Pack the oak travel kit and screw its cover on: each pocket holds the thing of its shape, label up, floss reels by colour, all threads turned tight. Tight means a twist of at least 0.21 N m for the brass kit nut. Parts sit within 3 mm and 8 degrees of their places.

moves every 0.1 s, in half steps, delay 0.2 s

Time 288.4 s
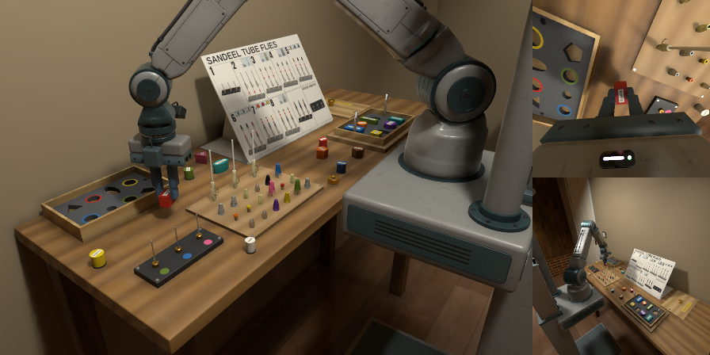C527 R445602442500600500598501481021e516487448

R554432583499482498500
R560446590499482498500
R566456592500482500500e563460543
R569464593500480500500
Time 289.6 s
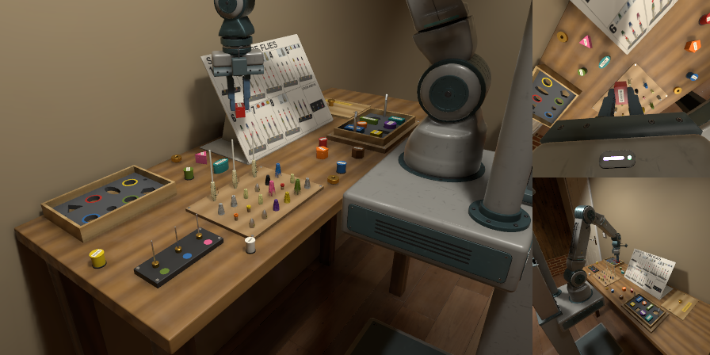C527 R485576494499600500598501521021e553466467

R595498574502478499500
R597500573502478499500
R597502569499478498500
R601506566499478498500
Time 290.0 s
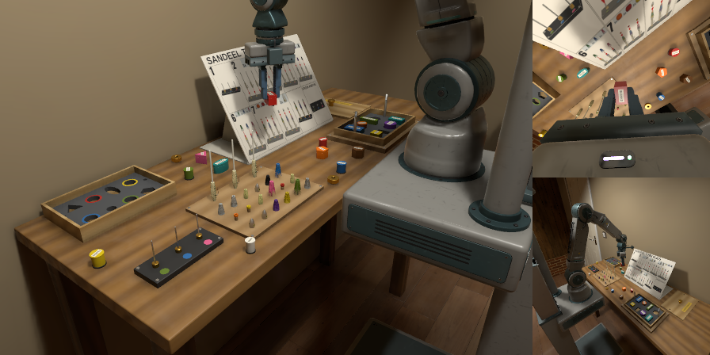C527 R504575509500600500593500536021e562463468

R604508563500478500500
R605512559502478499500
R606512556502478499500
R605518552501478498500
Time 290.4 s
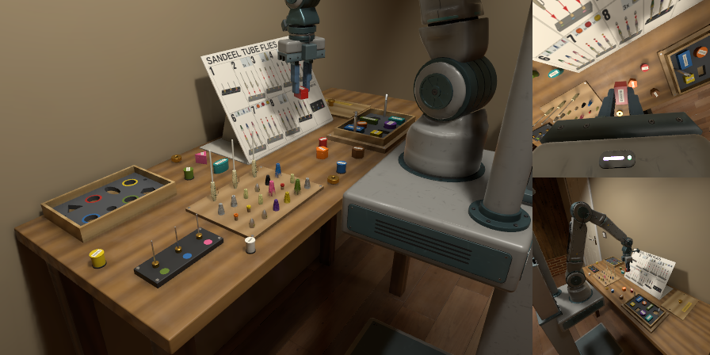C527 R521576521500600499588501548021e567463469

R607520552499480498500
R610526545499480498500
R609528543500480500500
R608534539502480499500
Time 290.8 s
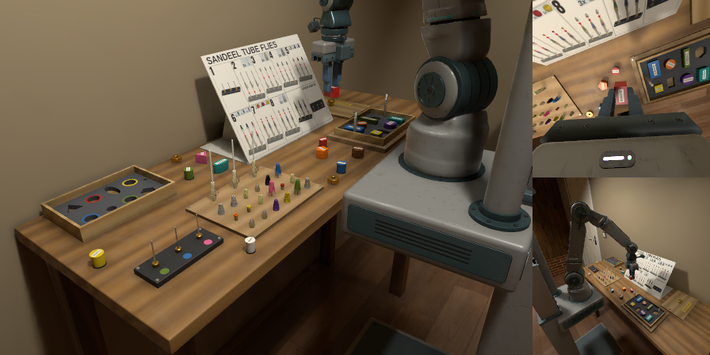C527 R546580534500600500578500562021e573463474

R607542535502480499500
R602552532502480499500
R594562526500482500500
R574574521499488498500
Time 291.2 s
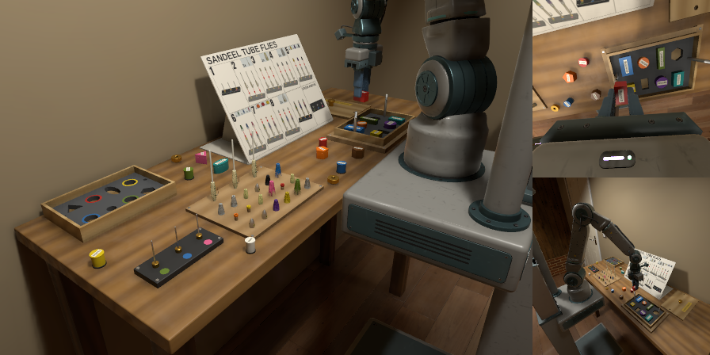C527 R567587541500600500569500573021e578466483

R551578513501492498500
R527572507
R511558501502498499500
R502540499
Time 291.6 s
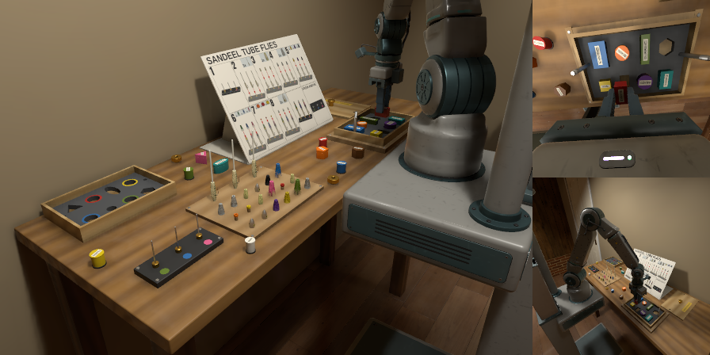C527 R580600545500600500563500578021e582471493

R500524500
R500512500
R500504500
hold
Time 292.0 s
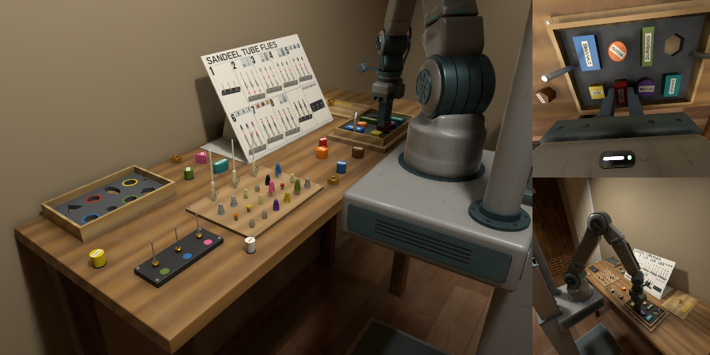C527 R582610546500600500562500578021e582476501

hold
R498500501500498500500
R498502501500496500500
R498506501
R500508500
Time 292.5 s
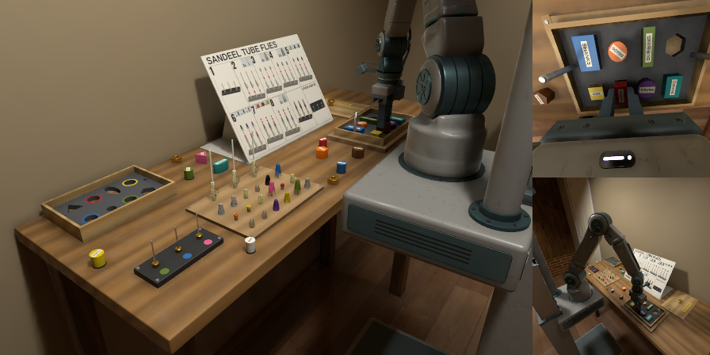C527 R582610546500600500561500579021e582476501

R500512500
R500516500
R500514500
R500508500
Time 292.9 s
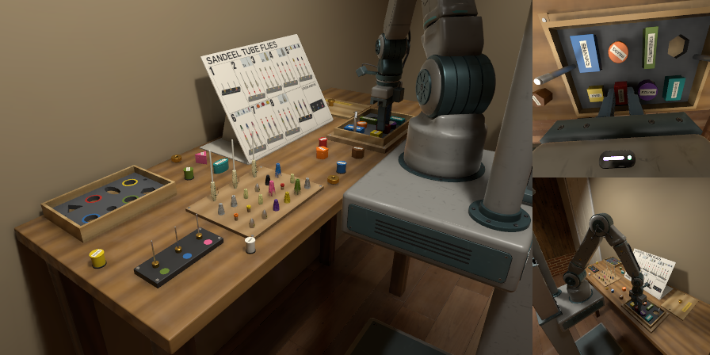C527 R581612546500600500561500580021e582477502

hold
hold
hold
R500500500498500501510
R500500500498500501508
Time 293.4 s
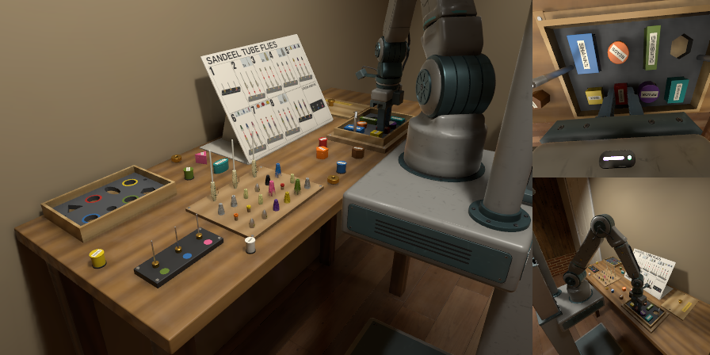C527 R581614546500600500561500579021e582478504

R500502500500500500500
hold
R500500500
hold
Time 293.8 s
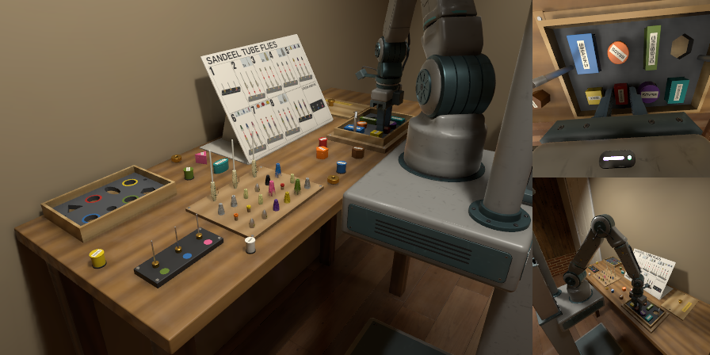C527 R581614546500600500561500580029e582478504

hold
R500482500
R499464496
R487446483498506499500
R471442462495512495516
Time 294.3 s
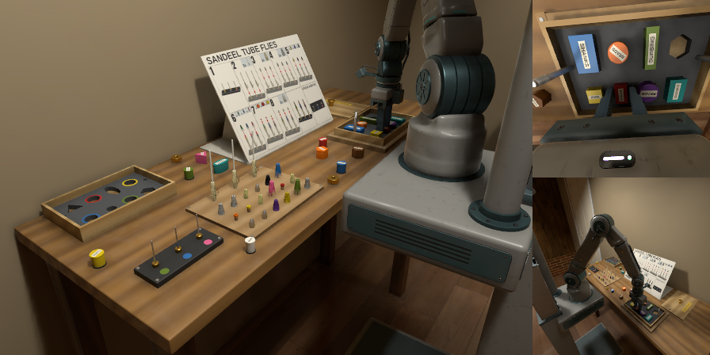C527 R581612546500600500561500579029e582477503

R452452438492522492500
R438470417491528488500
R431486407489532489500
R429498405487532489500
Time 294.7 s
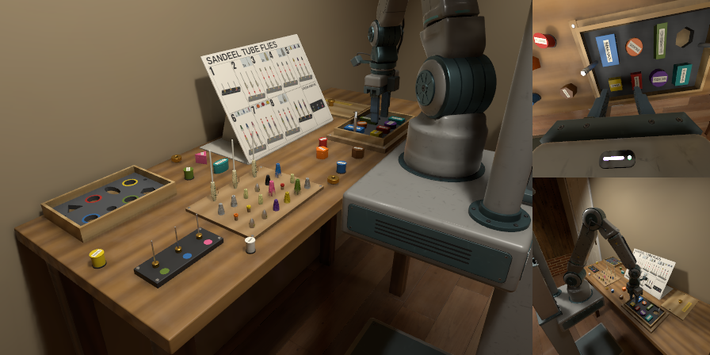C527 R573601534505600495571500571045e575469489

R435510414485530492500
R442520424488526493500
R458530445490518494500e475512513
R474536466493510498500e480516526
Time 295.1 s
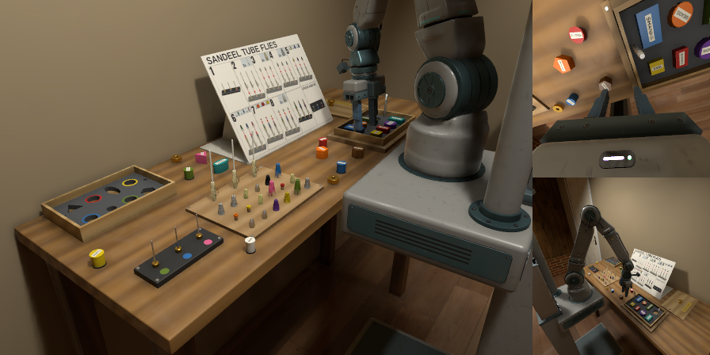C527 R561602518509599486583500556045e568468484

R489532484496506499500
R496522495
hold
hold
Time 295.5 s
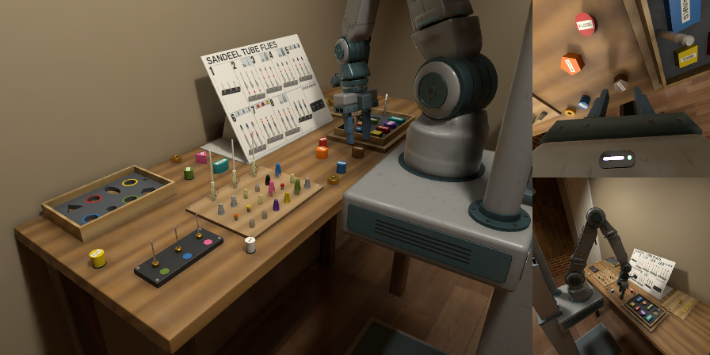C527 R557609512511598482587500550045e562471488

R501500502
hold
hold
R501510502
R501522502
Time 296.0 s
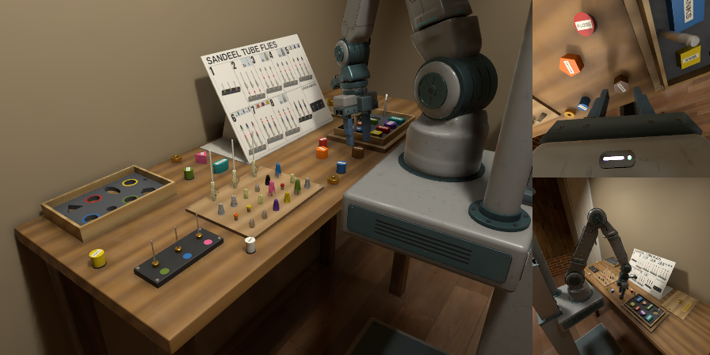C527 R557609512511598482587500550045e562471489

R501528502
R501528502500498500500
R501520502
R500514500
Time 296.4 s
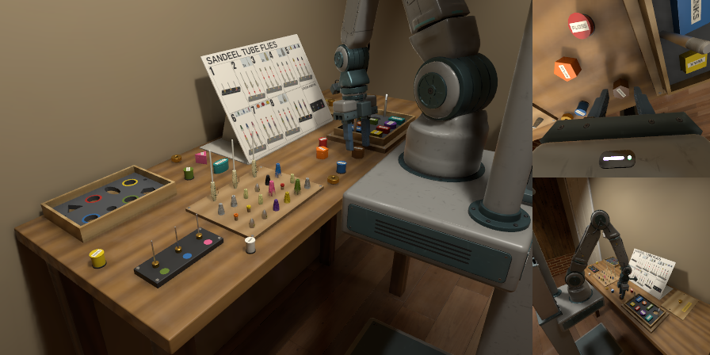C527 R557613512511598482587500550045e561474492

R500506500
hold
hold
R500500500500500500460
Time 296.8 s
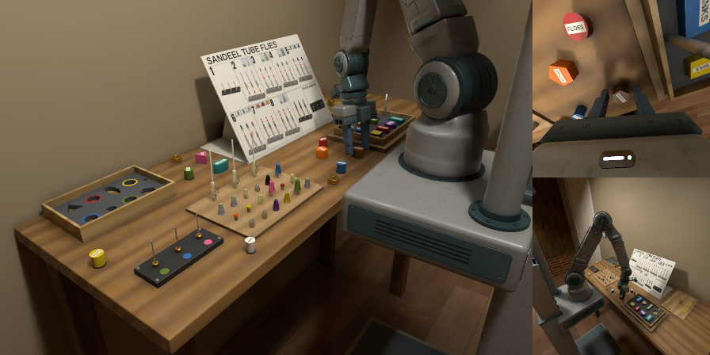C527 R557616512511598482586500550045e559476495

R500500500500500500460
R500500500500500500471
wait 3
R500484500
R502466501
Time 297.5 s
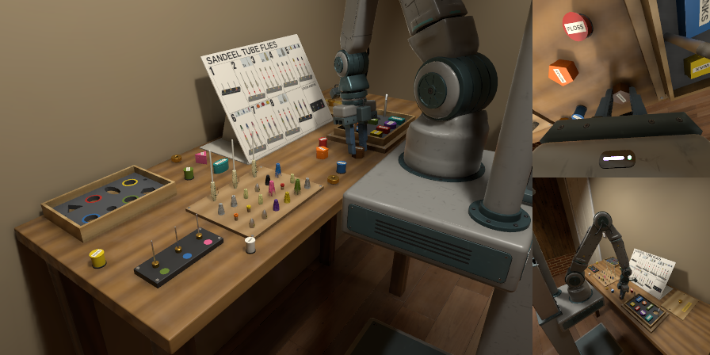C527 R557616512511598482586500550028e559476495

R513446511500498500500
R530440525500494500500
R549444549500490500500
R564456568500486500500
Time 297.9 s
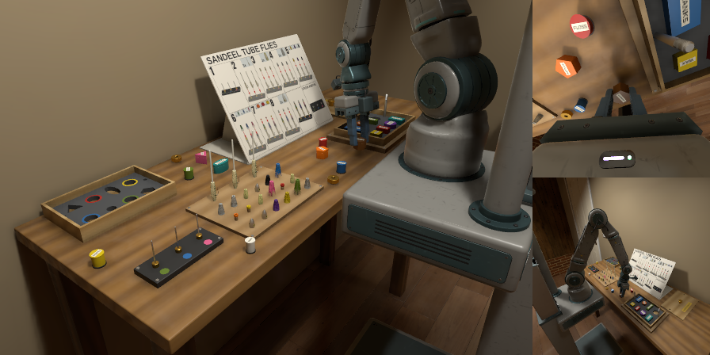C527 R558608514511598482586500551028e562472490

R568470581500484500500
R567480587500484500500
R561490593499484498500
R552496600501482498500
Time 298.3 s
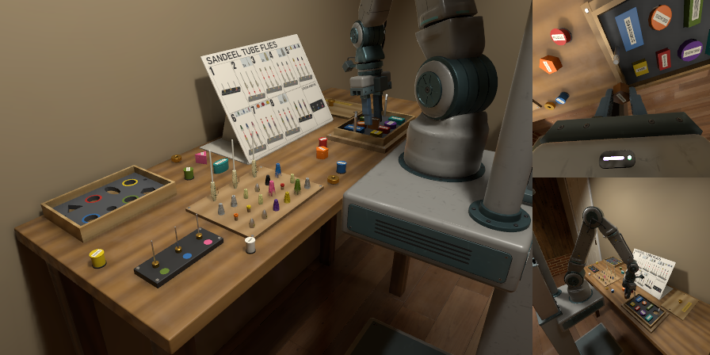C527 R572599530512598483580501561028e571470490

R541500605502482499500
R533504607502482499500
R525508607500482500500
R517514607500482500500
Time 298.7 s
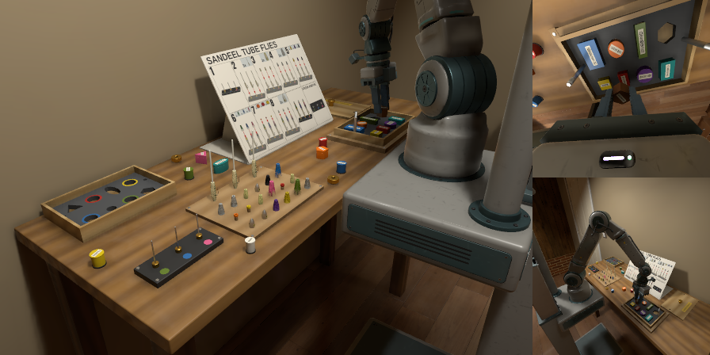C527 R581599551514598485571500570028e574476501

R506520600502486499500
R503526586502488499500
R497534559502492499500
R498540532500494500500
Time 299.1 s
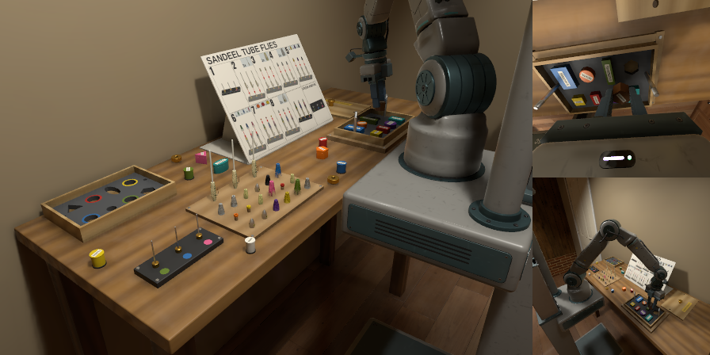C527 R583603571516598486564500577028e575487514

R499534511
R501522502
hold
hold
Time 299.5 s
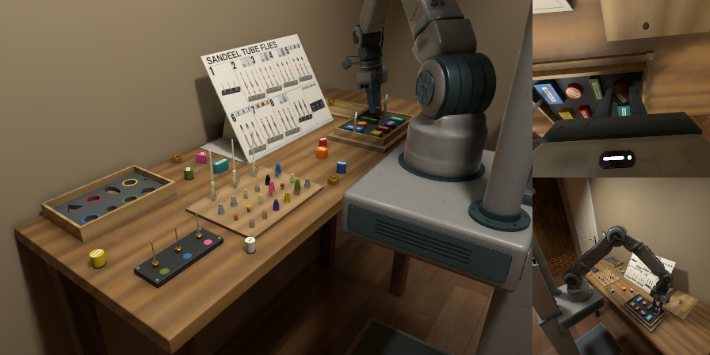C527 R583609575516598487562500579028e574492518

R500500500
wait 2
R500502500
R501504502502502499500
R501508502
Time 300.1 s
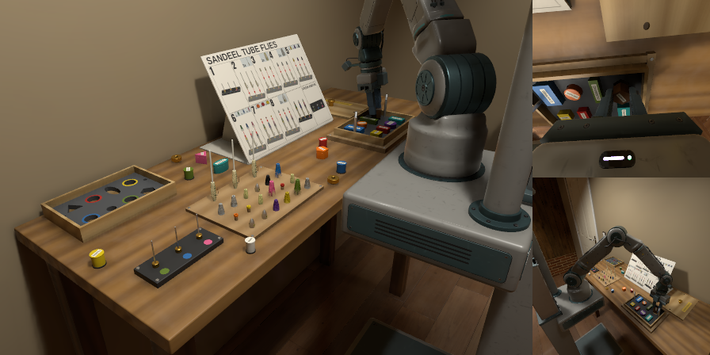C527 R583610575516598487562500579028e574493519

R500510500500500500500
R499514498
R500516500
R500514500
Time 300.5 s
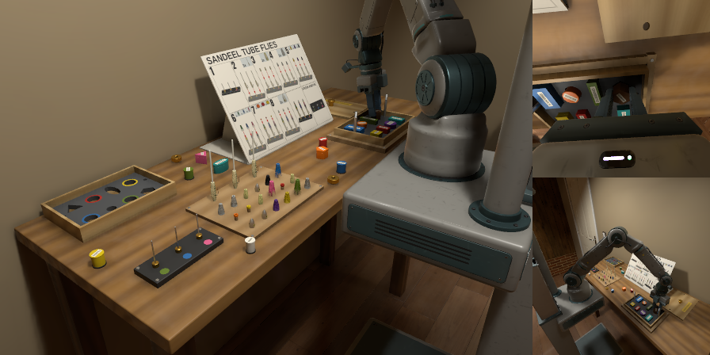C527 R583612576516598487562500578028e574493519

R500508500
R500504500
hold
hold
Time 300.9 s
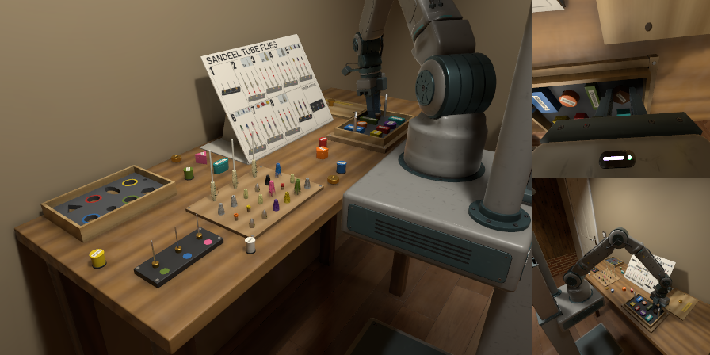C527 R583614576516598487562500578028e574495521

R500500500500500500510
R500500500500500500508
hold
hold
hold
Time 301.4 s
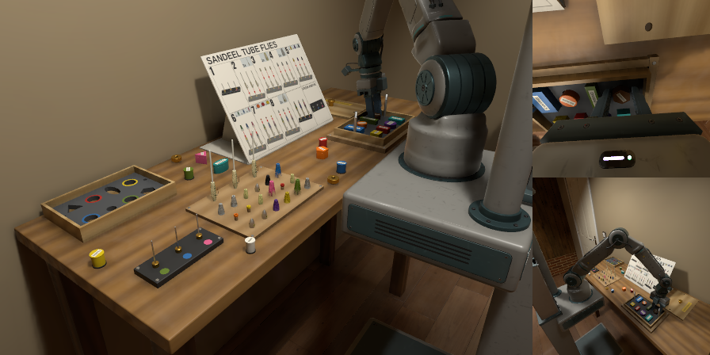C527 R583614576516598487562500578036e574495521

hold
R500484500
R497466497
R483448484
R464442468501500502486
R441446450
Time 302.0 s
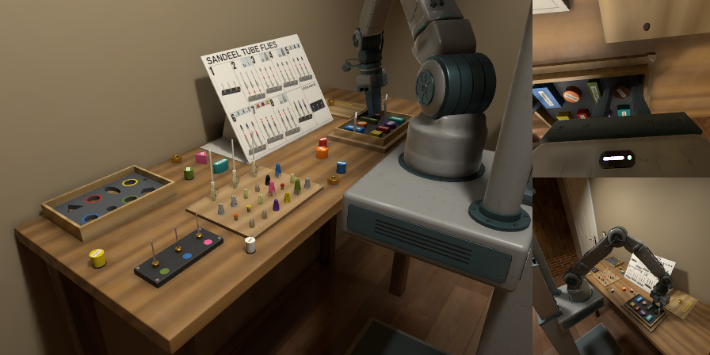C527 R582608574516598487562500578036e574491517

R424458434502500501500
R416470426503500503500
R413478424
R412482427501502504500
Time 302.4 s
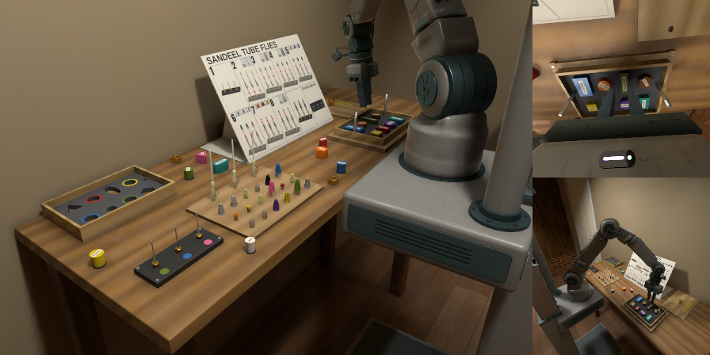C527 R570600564515598489562499579022e570483509

R408486428
R407486426501500504500
R408490428501500504500
R406492430503500503500
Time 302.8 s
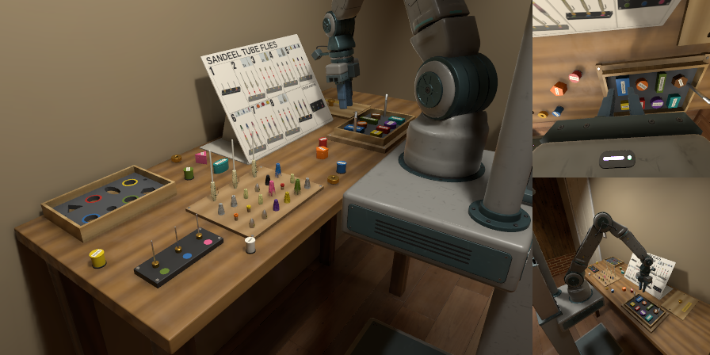C527 R550596547513599490562500578022e563475495

R404494431501500504500
R403494431501500504500
R405494433501500504500
R402496435503500503500
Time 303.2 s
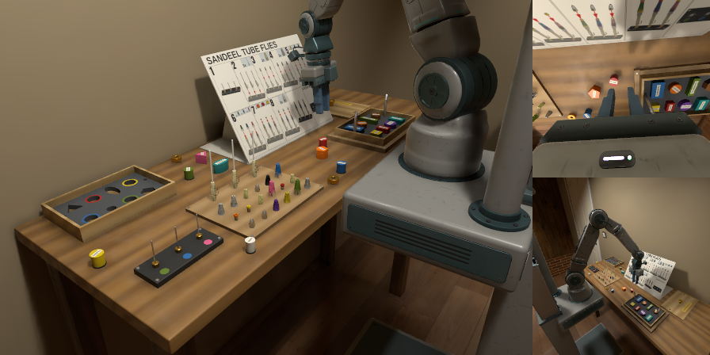C527 R533595534511599492562500578022e559472489

R402498435
R402500435501500504500
R400500438501500504500
R401500440503500503500
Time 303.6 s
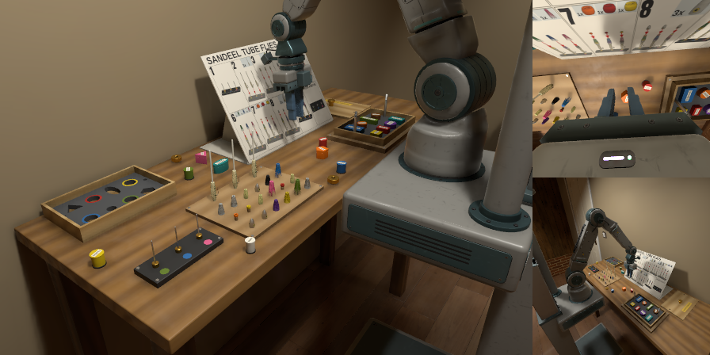C527 R514594521509599493562499578022e552472482

R399502440503500503500
R397504441501500504500
R397504443501500504500
R396504443501500504500
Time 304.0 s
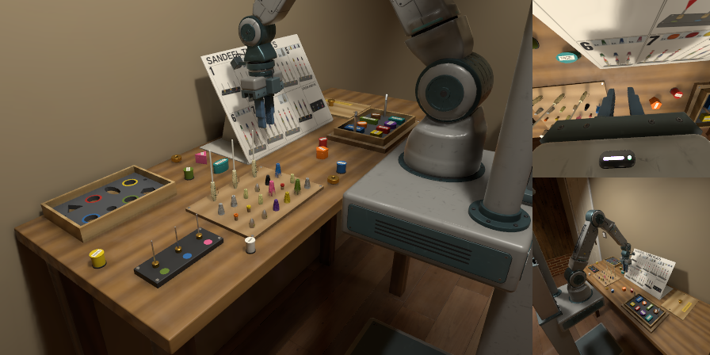C527 R493594508507600495563499578022e543474478

R396504445503500503500
R396506445503500503500
R395508448504500505500
R395510450
